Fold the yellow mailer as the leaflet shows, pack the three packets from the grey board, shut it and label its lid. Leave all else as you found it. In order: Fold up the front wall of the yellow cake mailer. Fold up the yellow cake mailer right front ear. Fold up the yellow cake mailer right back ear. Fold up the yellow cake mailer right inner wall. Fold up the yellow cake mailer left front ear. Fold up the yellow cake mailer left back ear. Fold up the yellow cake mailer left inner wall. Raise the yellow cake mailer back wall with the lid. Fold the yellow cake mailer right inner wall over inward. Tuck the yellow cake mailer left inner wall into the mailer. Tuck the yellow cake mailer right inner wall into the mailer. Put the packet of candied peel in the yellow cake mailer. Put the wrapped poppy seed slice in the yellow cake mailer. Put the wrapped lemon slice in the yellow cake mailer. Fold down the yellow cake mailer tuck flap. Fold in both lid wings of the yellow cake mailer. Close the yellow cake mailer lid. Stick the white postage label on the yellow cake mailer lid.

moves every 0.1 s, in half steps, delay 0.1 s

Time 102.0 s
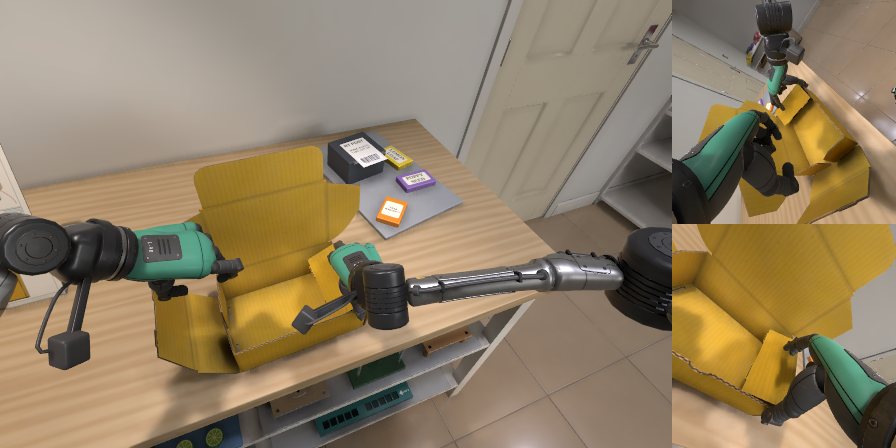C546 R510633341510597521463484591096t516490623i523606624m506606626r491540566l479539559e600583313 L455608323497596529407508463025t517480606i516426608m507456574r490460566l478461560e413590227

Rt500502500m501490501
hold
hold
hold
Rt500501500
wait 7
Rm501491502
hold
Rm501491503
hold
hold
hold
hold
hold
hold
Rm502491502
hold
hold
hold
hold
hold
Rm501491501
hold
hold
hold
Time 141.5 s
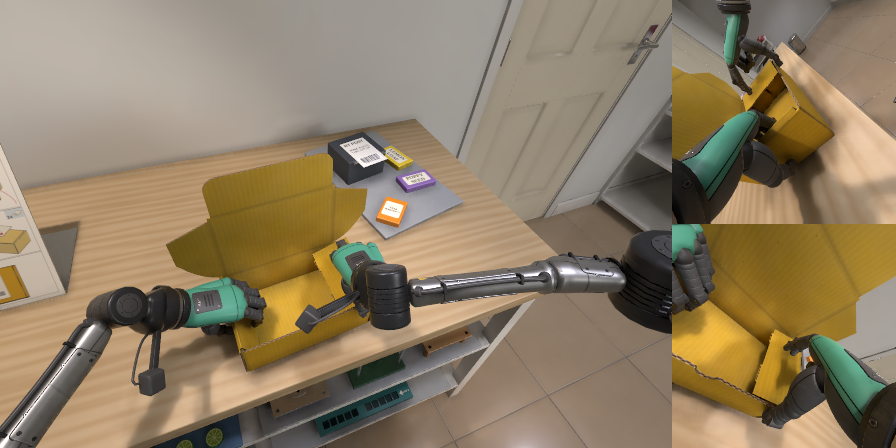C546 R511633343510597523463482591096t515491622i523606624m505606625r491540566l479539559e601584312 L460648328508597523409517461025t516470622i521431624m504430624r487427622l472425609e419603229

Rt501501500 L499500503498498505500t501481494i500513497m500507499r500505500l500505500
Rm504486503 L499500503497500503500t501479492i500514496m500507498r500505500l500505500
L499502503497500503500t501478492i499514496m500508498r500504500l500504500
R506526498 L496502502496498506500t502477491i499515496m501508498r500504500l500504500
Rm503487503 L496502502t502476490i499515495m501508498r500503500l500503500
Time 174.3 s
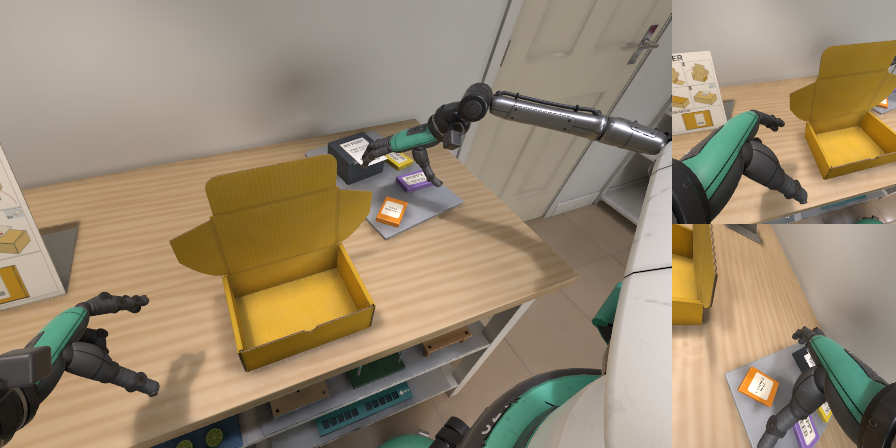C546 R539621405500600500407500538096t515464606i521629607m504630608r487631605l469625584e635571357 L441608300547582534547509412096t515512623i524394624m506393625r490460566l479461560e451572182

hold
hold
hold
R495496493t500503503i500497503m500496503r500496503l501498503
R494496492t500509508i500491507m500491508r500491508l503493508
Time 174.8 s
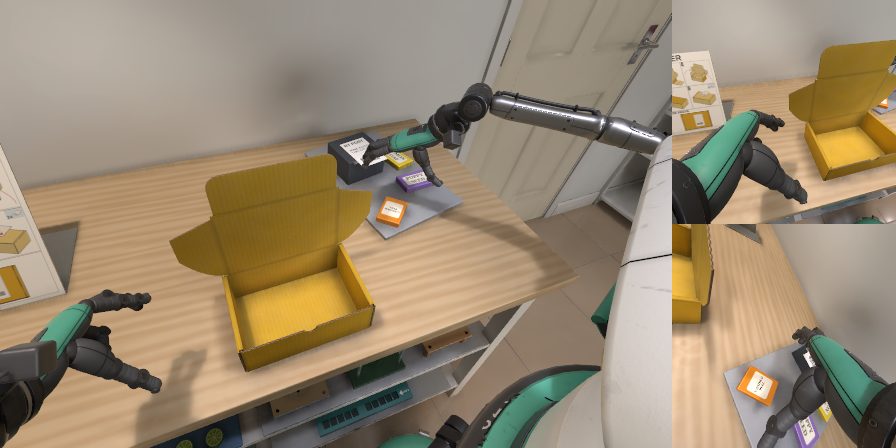C546 R539621406500600500407500538096t515464606i521629607m504630608r487631605l469625584e635571357 L441608301547582533547509412096t515512623i524394624m506393625r490460566l479461560e451572182

R495498493500498500500t500511510i500488510m500488510r500488510l503491510
Rt500510508i500488509m500488509r500488509l502490510
Rt500507505i500489508m500487508r500487508l501489509
Rt500505503i500487508m500487507r500487507l500488509
Rt500504502i500488506m500488505r500488505l500490507
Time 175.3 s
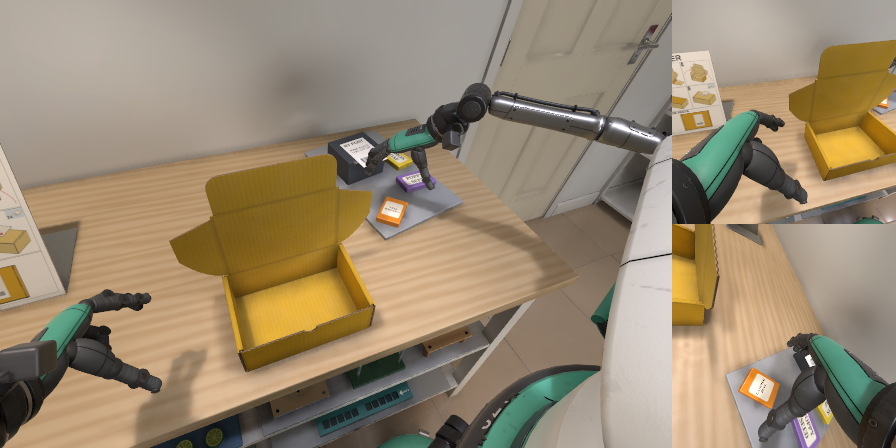C546 R538621404500600500407500537096t515477617i521614620m504613621r488614618l472611598e635571357 L441608301547582533547509412096t515512623i524394624m506393625r490460566l479461560e451572182

Rt500504502i500486504m500488503r500489503l500490506
R501498502t500505503i500488502m500489501r500492501l500492505
Rt500508504i500498500m500494500r500494500
Rt500509504m500496500r500495500
Rt500512503i500500499
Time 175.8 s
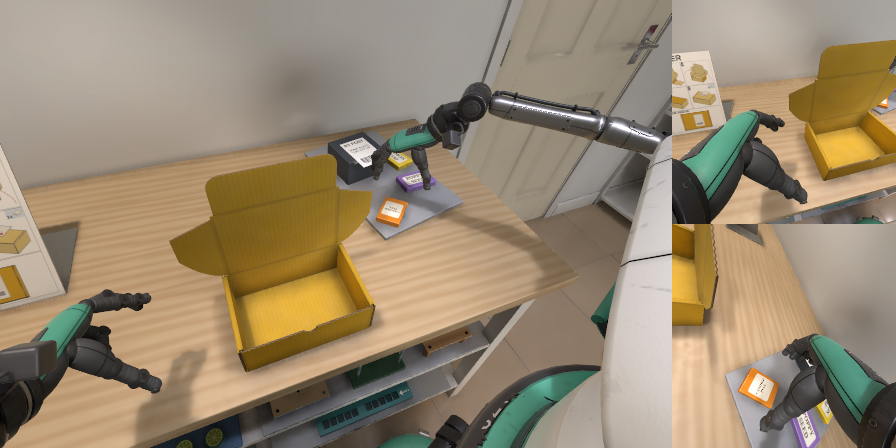C546 R538621405500600500407500537096t515485622i521597626m504597625r488599621l472598606e635571357 L441608301547582533547509412096t515512623i524394624m506393625r490460566l479461560e451572182

Ri500499500m500499500
Rt500509502i500493500m500497500
Rt500503500i500499500m500499500
R501514502t500508501i500497500m500498500
R501536508t500500499i500503500m500501500
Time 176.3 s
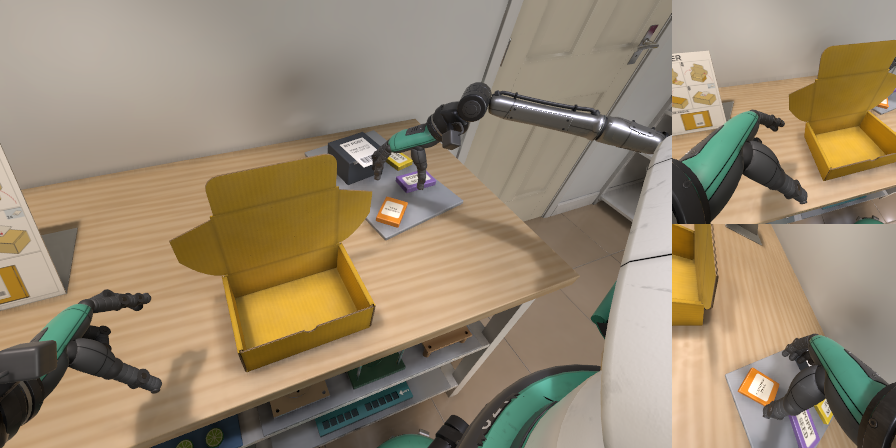C546 R538621405500600500407500537082t515498625i521594626m504595625r488597622l472598606e635571357 L441608301547582533547509412096t515512623i524394624m506393625r490460566l479461560e451572182

R501554508t500499500
R502560504
R501560502
R500558500
R501550497
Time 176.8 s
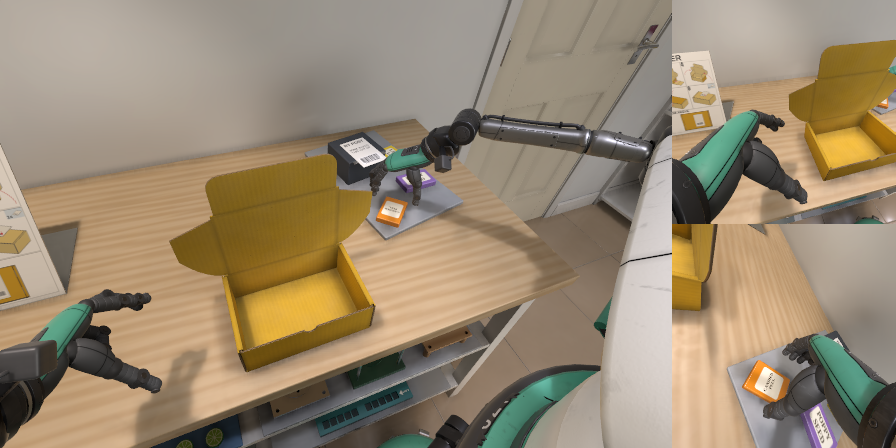C546 R538636406500600500407500537084t515497625i521597626m504596625r488597622l472598606e633574358 L441608301547582533547509412096t515512623i524394624m506393625r490460566l479461560e451572182

R502540499
R500530500
R500524500
R499522498
R500522500
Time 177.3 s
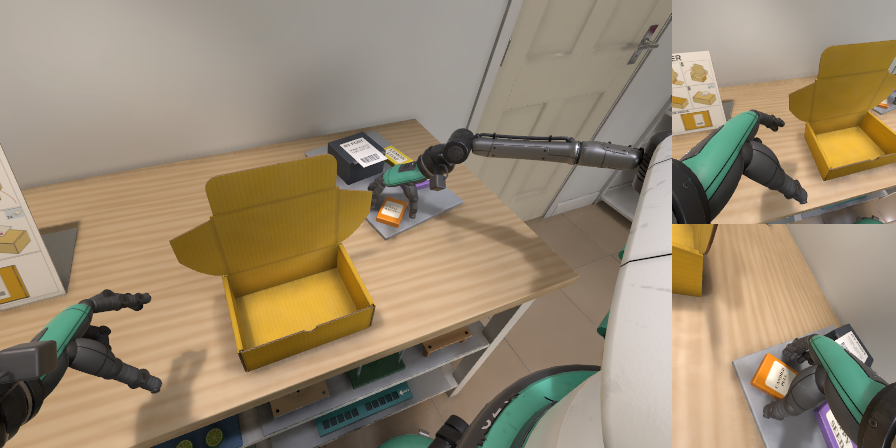C546 R538645406500600500407500537084t515498625i521597626m504596625r488597622l472598606e632576358 L441608301547582533547509412096t515512623i524394624m506393625r490460566l479461560e451572182

R502518499
hold
hold
Rm500501501
hold
hold
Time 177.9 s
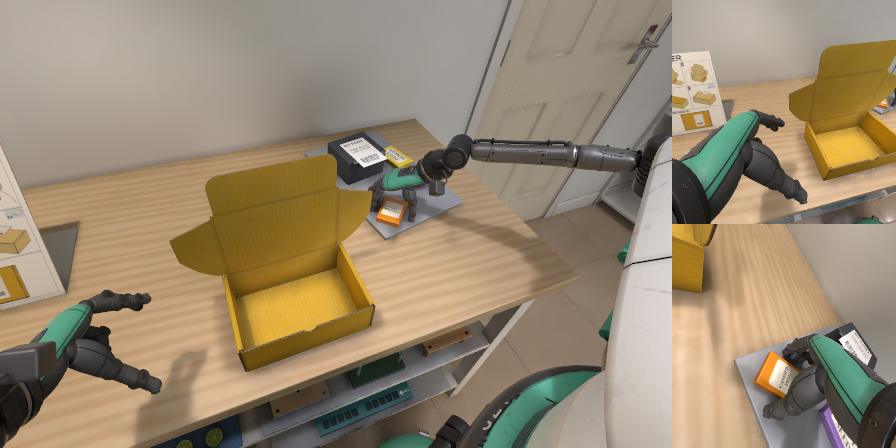C546 R538647406499600501407499537083t515497625i521597626m504596625r488597622l472598606e632577358 L441608301547582533547509412096t515512623i524394624m506393625r490460566l479461560e451572182

R502500499t500504500i500496500m500495501r500495500l500498501
R502496499
R501494502m500495500r500495500l500497501
Rt500503500i500497500m500496500r500495500l500496502
Rt500503500i500497500m500495500r500495500
Rt500503500i500497500m500495500r500495500l500496502
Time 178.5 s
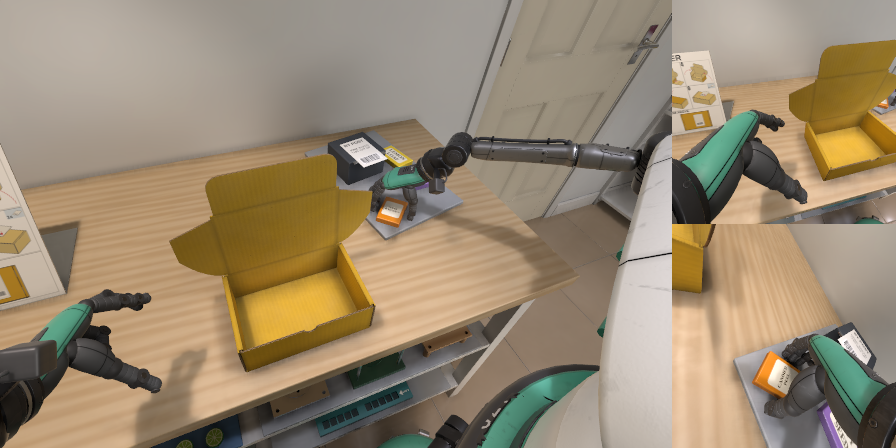C546 R538647406500600500407500537075t515502625i521592626m504591626r488591622l472594607e632577359 L441608301547582533547508412096t515512623i524394624m506393625r490460566l479461560e451572182

Rt500503500i500497500m500495500r500495500l500491501
R500500500t500503500i500497500m500495500r500495500l500493501
Rt500503500i500497500m500495500r500495500l500495500
Rt500503500i500497500m500495500r500495500l500496500
Rt500503500i500497500m500495500r500495500l500495500
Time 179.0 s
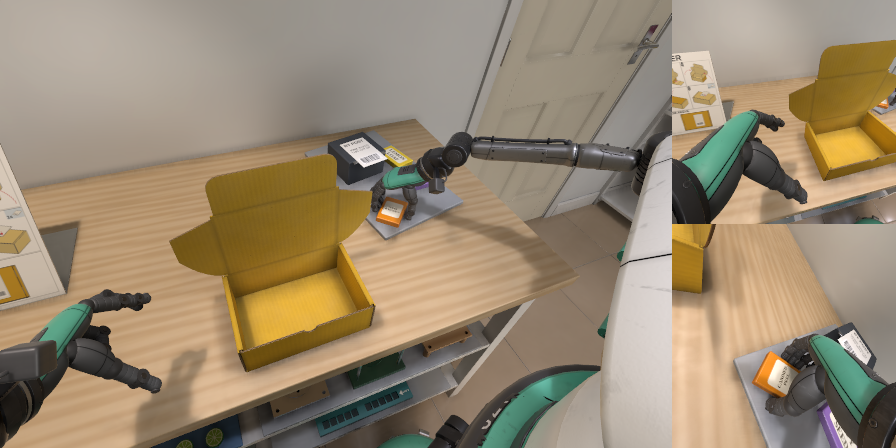C546 R538647406500600500407500537064t515506625i521587626m504583626r488583622l472585609e632577359 L441608301547582533547509412096t515512623i524394624m506393625r490460566l479461560e451572182

Rt500503500i500496500m500494500r500495500l500495500
Rt500504500m500494500r500495500l500495500
Rt500499500i500496500m500499500r500495500l500495500
Ri500496500r499500500l500495500
Ri500496499m500501499r500501500l500495500
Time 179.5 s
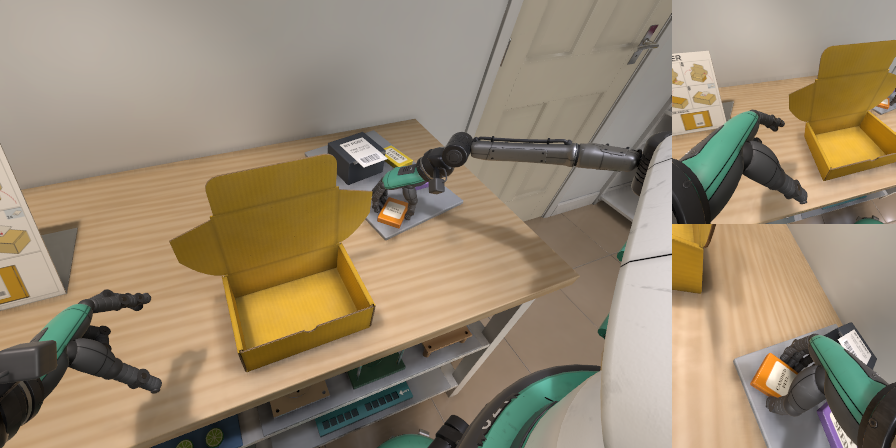C546 R538647406500600500407500537057t516508625i521583626m504578626r488576622l473577609e632577359 L441608301547582533547509412096t515512623i524394624m506393625r490460566l479461560e451572182

R500494500i500495500l500495500
R500480500i500495500l500495500
R500466500i500495500l500495500
R499456498t500504500i500499500m500499500r500499500l500504500
R499446498t500510500i500498500m500498500
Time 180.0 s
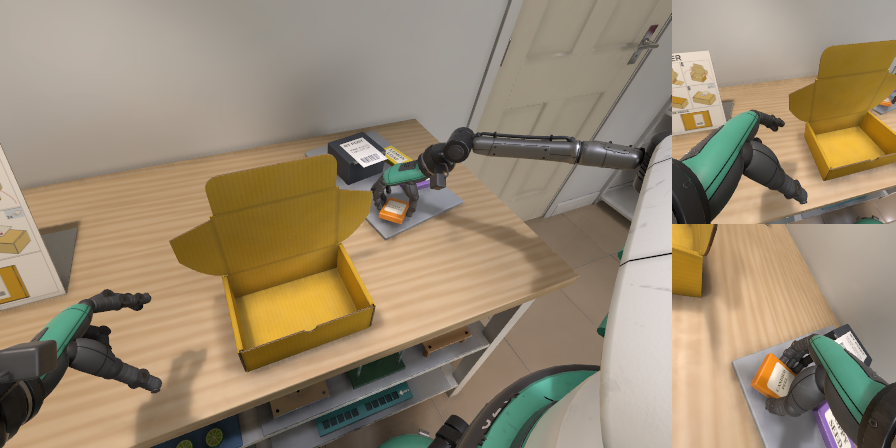C546 R538643406500600500407500537057t515506625i521577626m504579625r488577622l473570609e632576358 L441608301547582533547509412096t515512623i524394624m506393625r490460566l479461560e451572182

R500428500t500511500
R500414500i500495499m500497499r500499500l500501500
R502412495t500509499i500493498m500495499r500499500l500498500
R514426481500492500500i500492499
R533456455500472500500t501509499i500493499r500499500
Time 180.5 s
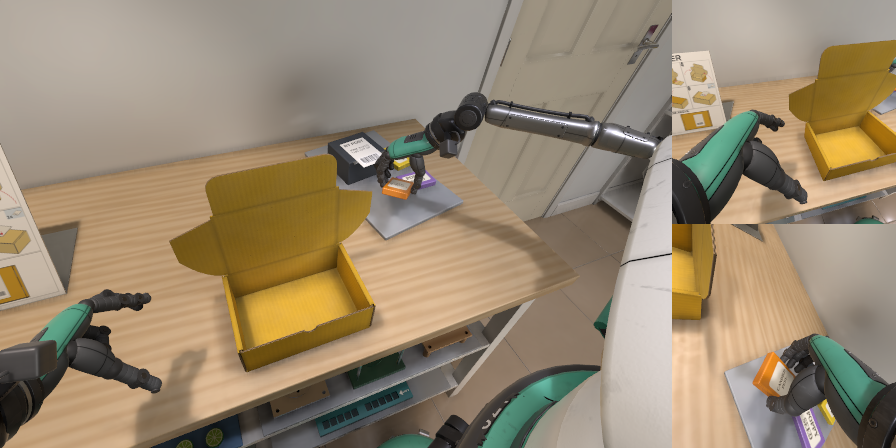C546 R539623406500600500407500537054t515509625i521578625m504578625r488576622l473574609e635572357 L441608301547582533547509412096t515512623i524394624m506393625r490460566l479461560e451572182

R548484434500456500500i500494500r500499500
R553498421498450501500
R546504413498450501500
R528506408498456501500
R507506404497464499500
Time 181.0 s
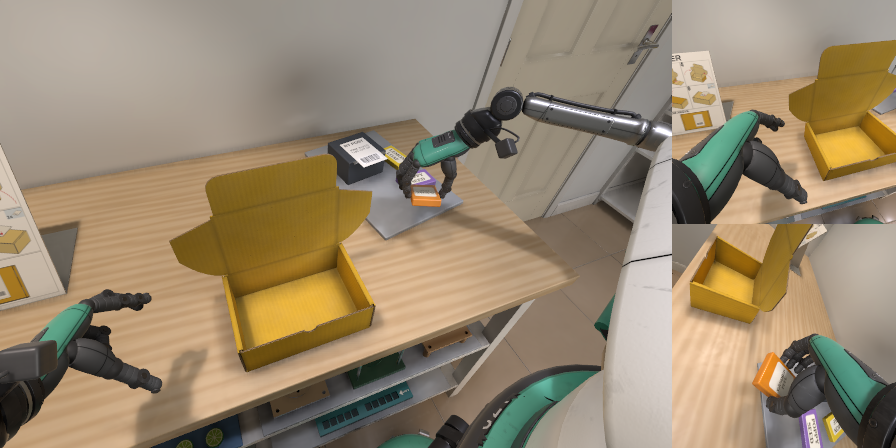C546 R550618388500600501400500501054t516508624i521577626m504577625r488575622l473573609e646568348 L441608301547582533547509412096t515512623i524394624m506393625r490460566l479461560e451572182

R484504400497470499500i499494499m500497500r500499500
R465502402498476501500
R450500408500478500500
R440500421499482498500
R430502438497490499500
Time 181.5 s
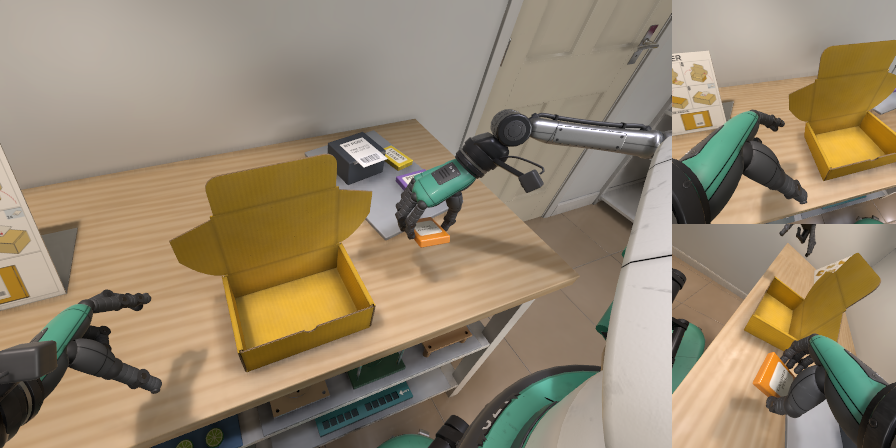C546 R544619362500600501403500474054t516508624i521577626m504577625r488574622l473573609e647568347 L441608301547582533547509412096t515512623i524394624m506393625r490460566l479461560e451572182

R424502454498496501500e439512550
R419500463
R417498468501498502500
R417502468t500510500r500499500
R416500471500498500500
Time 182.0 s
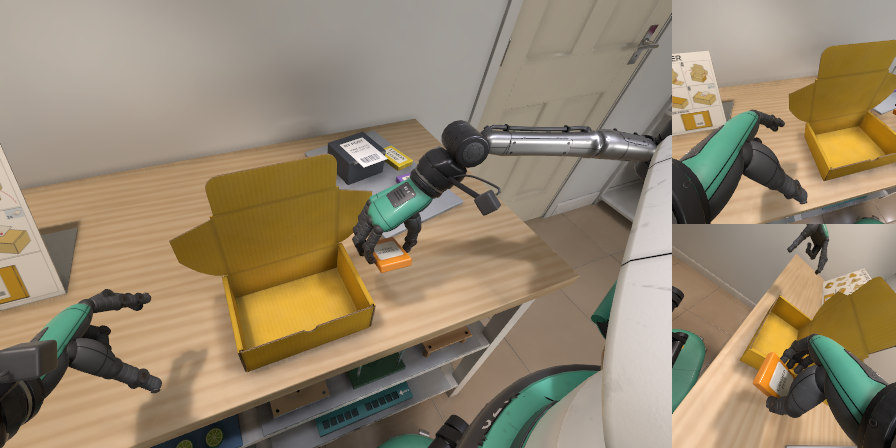C546 R524619349500600500405500469054t516508624i521577625m504577625r488574622l473573609e629572360 L441608301547582533547509412096t515512623i524394624m506393625r490460566l479461560e451572182

R417500472500496500500
R417500472
R416502471501498502500e412502518
R418504470501498502500
R420508471501498502500
